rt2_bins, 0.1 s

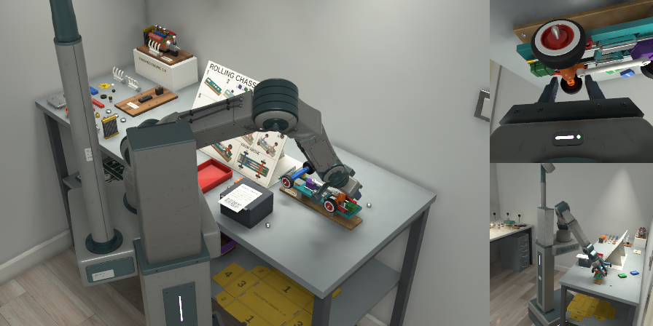R 28 -574 76, 35 -55 -76, 90 43 10, 52. Base. Camera -1190 162 1134, 78 -26 -57, -32 -95 0

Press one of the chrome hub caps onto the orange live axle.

0 127 130 131 128 128 128 134 128 128 128
